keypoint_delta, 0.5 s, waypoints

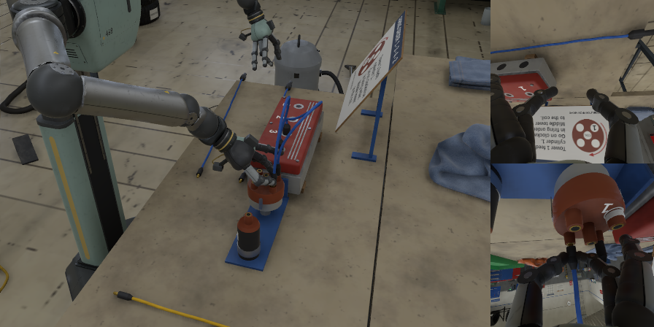R 61 726 937, 73 68 -5, 12 -6 99, 7, tips 0 -13 143, 23 78 145, 0 12 146, -23 86 142. L 99 677 1585, 42 88 -24, 50 0 87, 45, tips 0 32 145, 23 -103 129, 0 -31 146, -23 -102 129. Base. Camera 1682, -1 59 81, 100 1 0

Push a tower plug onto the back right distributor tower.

R501517500499502507497502493t500528484i500500500m500456467r500501500 L501501500500499498499499499t500500500i500499499m500500500r500501500 B500500500
